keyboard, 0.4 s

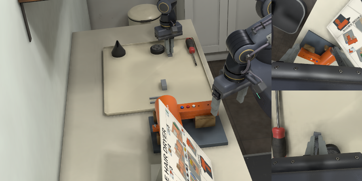R 59 1022 1715, 0 100 0, -94 0 -33, 8. L 199 833 1062, -11 98 17, -85 0 -53, 90. Base. Camera 1810, -5 58 81, 100 9 0

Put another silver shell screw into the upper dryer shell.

R> r5 s1 x1
